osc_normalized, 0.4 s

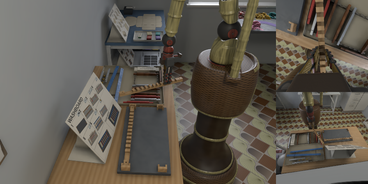R 356 109 124, 0 0 -100, 61 -79 0, 23. Base. Camera 154 1376 950, 24 -77 -59, -96 -29 -1

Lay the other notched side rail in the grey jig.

[-0.058, 0.097, 0.001, -0.004, -0.008, 0.789, 0.84, 0.000, 0.000, 0.000]
